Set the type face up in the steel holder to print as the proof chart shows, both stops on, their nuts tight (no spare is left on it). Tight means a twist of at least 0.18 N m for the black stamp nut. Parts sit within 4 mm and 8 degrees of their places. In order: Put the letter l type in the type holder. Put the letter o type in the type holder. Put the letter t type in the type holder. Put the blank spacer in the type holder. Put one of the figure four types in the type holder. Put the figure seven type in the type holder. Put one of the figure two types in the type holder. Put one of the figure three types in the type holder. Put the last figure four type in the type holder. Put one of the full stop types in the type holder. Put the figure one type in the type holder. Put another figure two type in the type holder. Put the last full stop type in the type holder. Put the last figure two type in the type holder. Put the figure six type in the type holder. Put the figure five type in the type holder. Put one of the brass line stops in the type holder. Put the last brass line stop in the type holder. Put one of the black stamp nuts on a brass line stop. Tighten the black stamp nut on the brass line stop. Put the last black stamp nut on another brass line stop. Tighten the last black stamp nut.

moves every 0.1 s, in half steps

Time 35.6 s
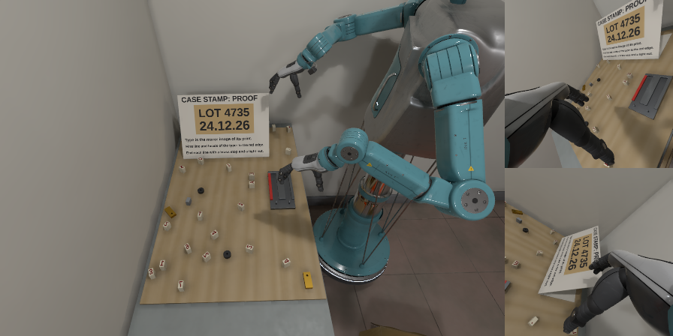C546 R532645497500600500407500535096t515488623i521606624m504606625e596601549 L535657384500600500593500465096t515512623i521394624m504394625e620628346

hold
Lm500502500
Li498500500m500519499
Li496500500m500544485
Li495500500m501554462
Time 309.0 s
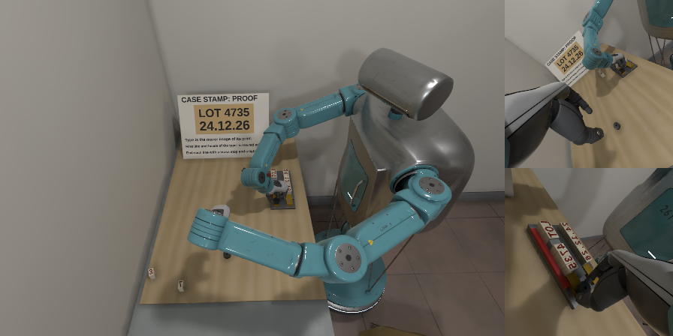C546 R521718415500600501596500527012t516527624i515564625m507545563e531658463 L478665346502600498508498400021t515478625i515428626m507457574e542636313

R498500501498614501500
R498500501498612501500
R498500501498612501500
R498500501497614499500
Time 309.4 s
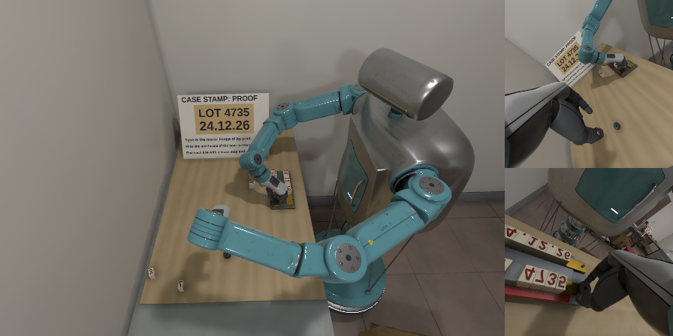C546 R521718415499600501586501449012t516527624i515564625m507545563e532663482 L478665346502600498508498400021t515478625i515428626m507457574e542636313

R498500501497614499500
R498500501497612499500e535516596
R500500500498606501500
R500500500498594501500
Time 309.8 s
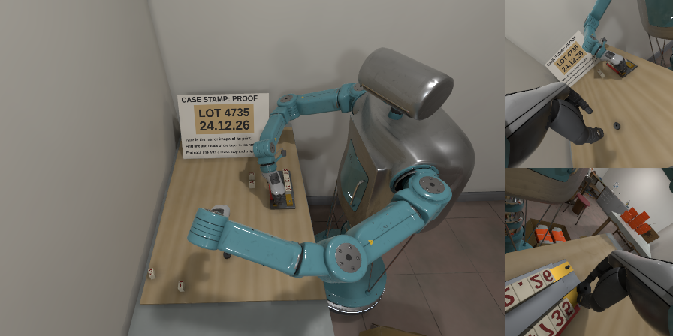C546 R521718415500600501526501403012t513528624i515564625m507545563e538665501 L478665346502600498508498400021t515478625i515428626m507457574e542636313

R500500500497566499500t503509498i502491498
Rt502500500i500501500
R497500499498492501500t503499500
R497500499501460502500t503498500i499502500
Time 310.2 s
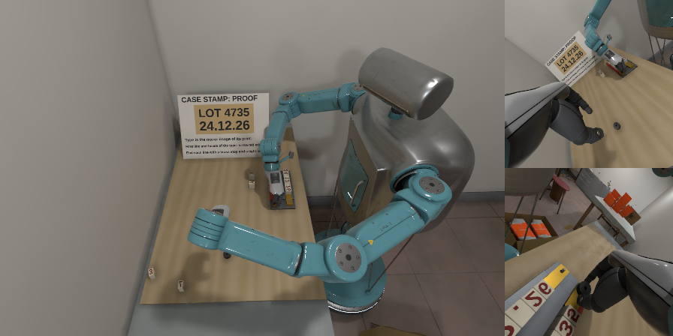C546 R521718415500600500513500401015t513526624i515566626m507545563e540665506 L478665346502600498508498400021t515478625i515428626m507457574e542636313

R500500500500436500500t502498500i500502500
R500500500500416500500t501498500i500502500
R500500500500412500500t500495500i500506500m500499504
R502498499500420500500t500496500m500499506
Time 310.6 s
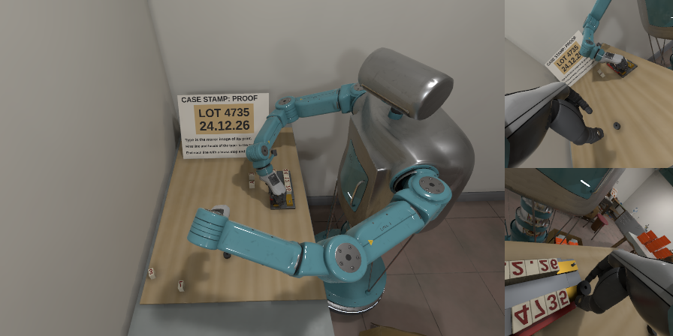C546 R521718415500600500565500424020t514522624i515571626m507544565e536665495 L478665346502600498508498400021t515478625i515428626m507457574e542636313

R502498499500442500500m500500506
R500500500500472500500m500500506
R498500501m500500505
Rm500500504
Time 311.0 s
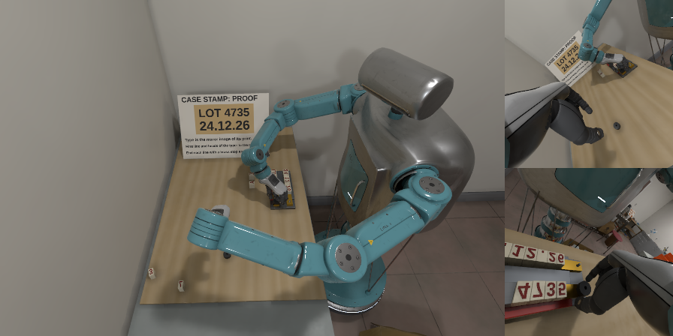C546 R521718415500600500578500438023t514521624i515573626m507544572e534664489 L478665346502600498508498400021t515478625i515428626m507457574e542636313

hold
hold
R502498499
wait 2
Rt501502501i500496500
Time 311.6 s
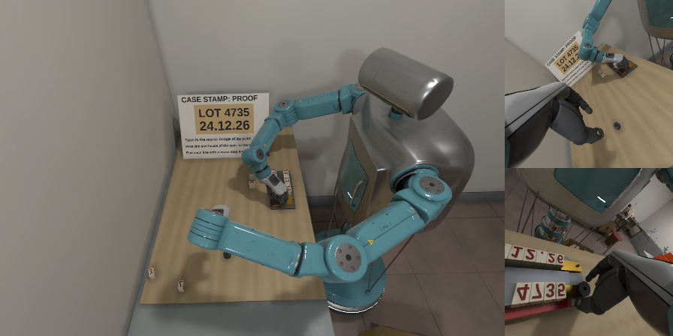C546 R521718415500600500578500438023t514521624i515573626m507544574e533664489 L478665346502600498508498400021t515478625i515428626m507457574e542636313

Rt501504501i500494500
Rt501505500i500494500
Rt500506500i500494500
Rt500506500i500494500
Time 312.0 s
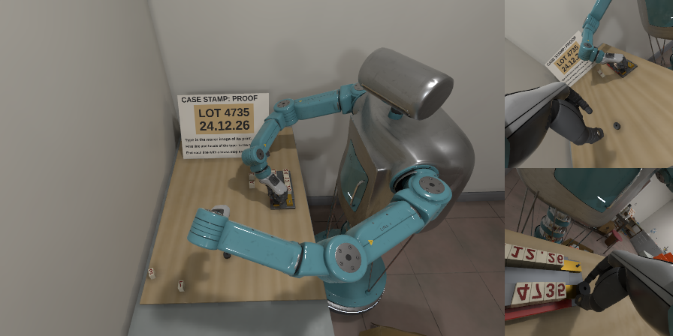C546 R521718415500600500578500438015t515525625i515566626m507544574e533664489 L478665346502600498508498400021t515478625i515428626m507457574e542636313

Rt500500499i500494500
Rt501505498i501495498
Rt501512497i502488496m500500498
Rt501519495i503483494m500500497
Rt501519495i503482494
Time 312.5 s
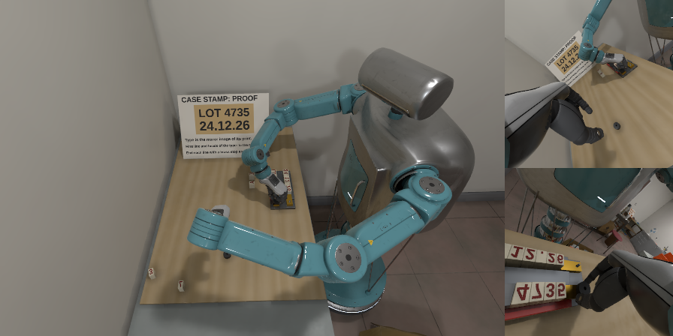C546 R521718415500600500578500438012t515527624i515564625m507544572e533664489 L478665346502600498508498400021t515478625i515428626m507457574e542636313

R500498500500504500500t501519495m500500497
R500498500500522500500m500500497
R500500500500546500500m500500497
R500500500501568502500m500500497
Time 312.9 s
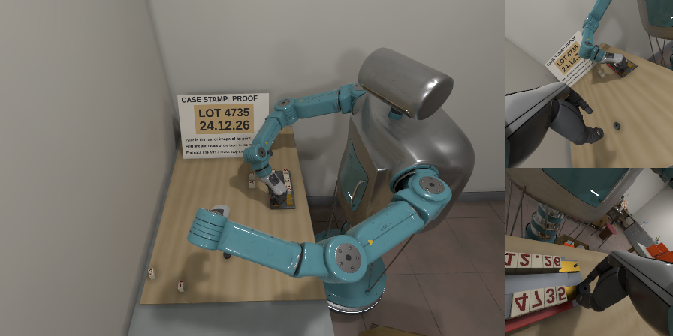C546 R521718415500600500567500426012t513527624i516564625m507544569e535664493 L478665346502600498508498400021t515478625i515428626m507457574e542636313

R500500500500582500500
R500500500498584501500t507518495m500500497
R498498501498576501500
R497498499498548501500t511518495m500500497
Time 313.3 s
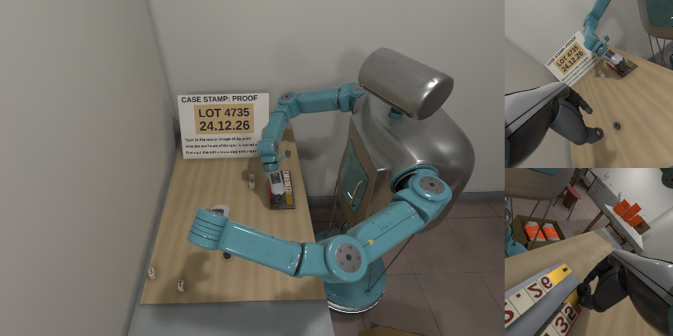C546 R521718415499600500516500401011t508528624i517563625m507544565e539664505 L478665346502600498508498400021t515478625i515428626m507457574e542636313

R500500500499520498500t509514497i501487496
Rt502504499i500496499m500500501
Rt499499500i500501500
R503500501t500498500i501502500
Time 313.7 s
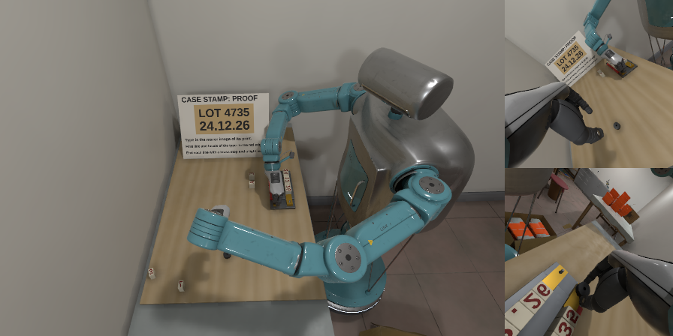C546 R521718415500600500508500400012t507527624i516564625m507544565e540664506 L478665346502600498508498400021t515478625i515428626m507457574e542636313

Rt501498500i501502500
Rt501498500i500502500
Rt502495500i500506500m500500502
Rt504495500i499507500m500499505
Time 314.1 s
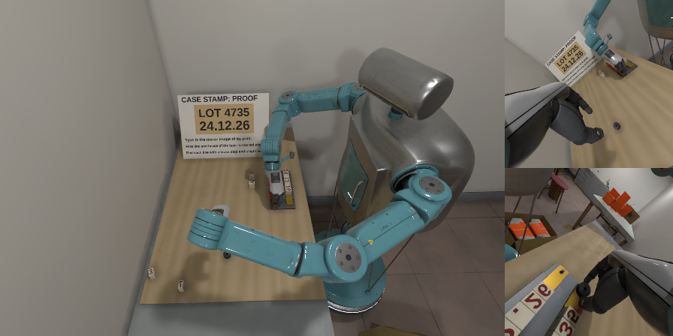C546 R521718415500600500508500400017t508524624i517568625m507544566e540664506 L478665346502600498508498400021t515478625i515428626m507457574e542636313

Rt505497501i499505500m499500506
Rt505499501m499500506
hold
Rt502500500i499500500m500500502
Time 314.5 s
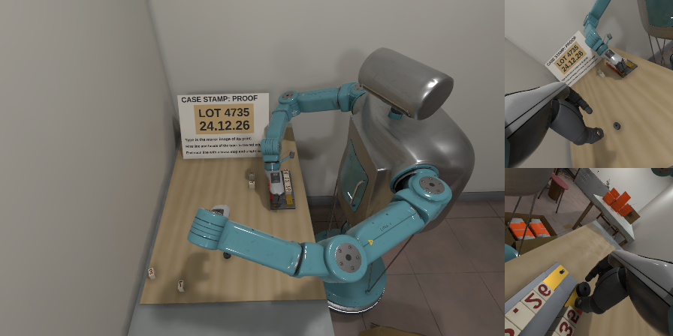C546 R521718415500600500508500400023t514521625i516573626m506544573e540664506 L478665346502600498508498400021t515478625i515428626m507457574e542636313

Rm500500501
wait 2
R500500500500498500500
R499500503500492500500
R499500503500474500500
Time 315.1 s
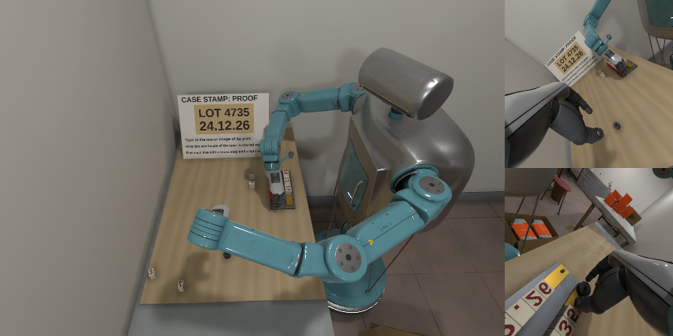C546 R521718415500600500512500401023t515521624i515573626m506544574e540664506 L478665346502600498508498400021t515478625i515428626m507457574e542636313

R500500500500452500500
R499500498500432500500
R500498500500420500500
R500498500500422500500
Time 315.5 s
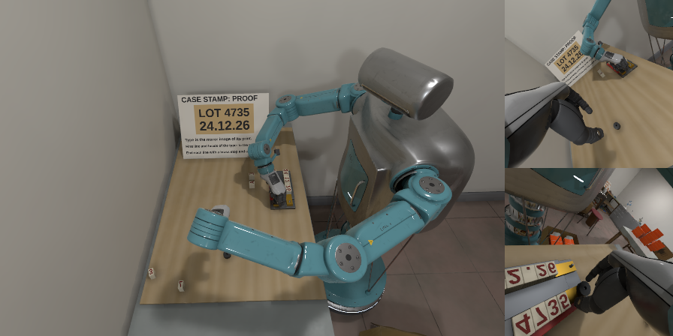C546 R521718415500600500558500419023t515521624i515573626m506544574e536664498 L478665346502600498508498400021t515478625i515428626m507457574e542636313

R502500499500434500500
R502500499501460502500
R500500500
hold
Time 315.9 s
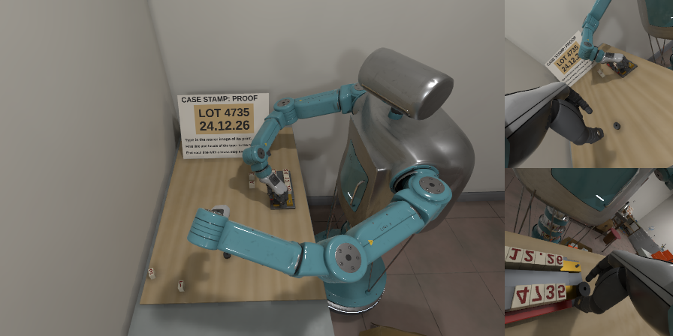C546 R521718415499600500576500435023t515521624i515573626m506544574e534663490 L478665346502600498508498400021t515478625i515428626m507457574e542636313

hold
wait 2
R500502500501500497500t500503500i500497500
Rt500505500i500495500
Rt500505500i500494500
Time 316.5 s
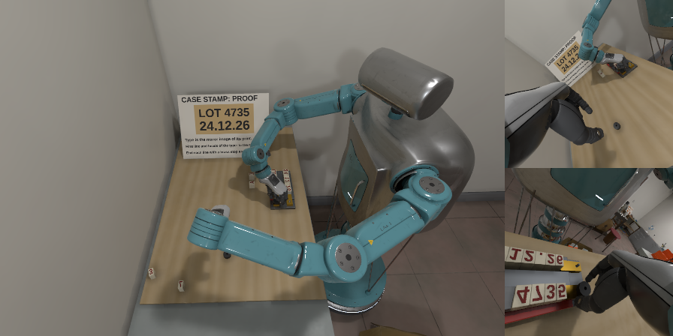C546 R521718415500600501576500435019t515523624i515571626m506544574e533663489 L478665346502600498508498400021t515478625i515428626m507457574e542636313

Rt500505500i500494500
Rt500505500i500494500
Rt500499500i500494500
R499500498t501504499i501495499
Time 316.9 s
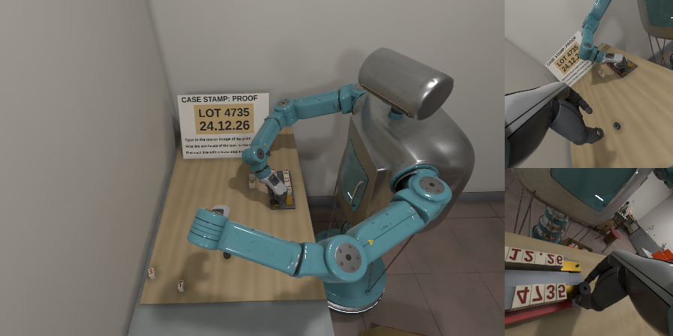C546 R521718415501600500576500435015t515525625i515565626m506544574e533663489 L478665346502600498508498400021t515478625i515428626m507457574e542636313

Rt501512497i501489496m500500498
R498500501t502520495i503484494m500500497
Rt501520494i502483494m500500497
R500500500500504500500i503482494m500500497
R500500500500524500500m500500497
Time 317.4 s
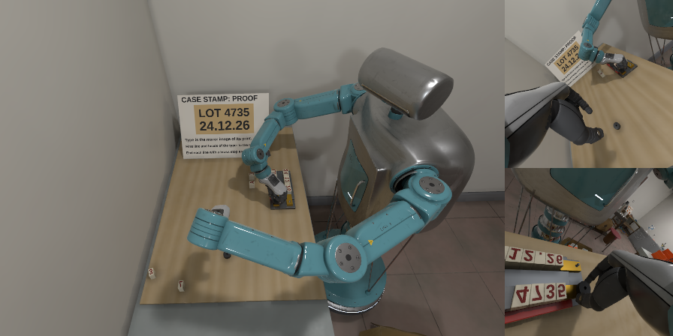C546 R521718415500600501575500434012t515527624i515564625m506544570e533663489 L478665346502600498508498400021t515478625i515428626m507457574e542636313

R500498500500546500500m500500497
R500498500500568500500m500500497
R500500500501582502500
R500500500499584503500t506518495m500500497
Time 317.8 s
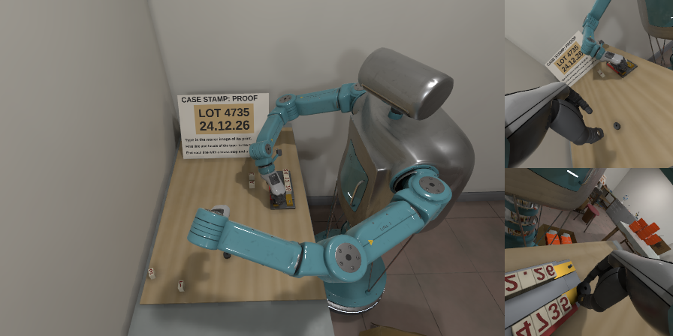C546 R521718415500600501540501408011t510528624i517564625m506544567e537664500 L478665346502600498508498400021t515478625i515428626m507457574e542636313

R500498500498576501500
R498498501497548499500t511518495m500500497
Rt509513497i501487496
Rt503504499i500496499m500500501
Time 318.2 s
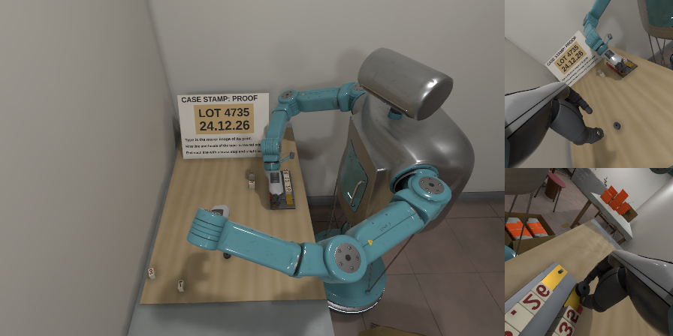C546 R520718415500600500505500400010t508529623i517563625m506544563e540663506 L478666346502600498508498400021t515478625i515428626m507457574e542636313

Rt500499500i500501500
Rt500498500i500502500
Rt501498500i501502500
R502500499t501497500i501502500
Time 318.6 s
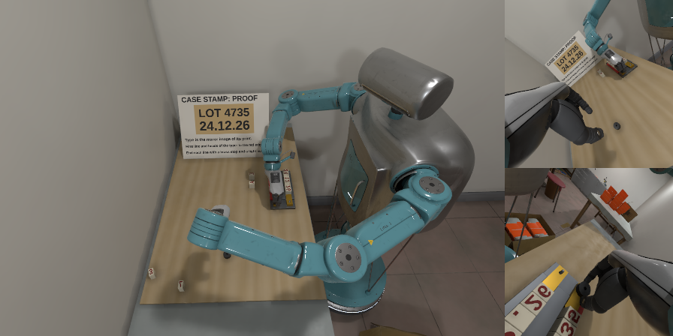C546 R521718415500600500505500400014t507527623i517566625m506544565e540663507 L478665346502600498508498400021t515478625i515428626m507457574e542636313

Rt502494500i500505500m500500502
Rt505495501i499506500m500499505
Rt505497501i498505500m500500506
Rt505499501m500500506
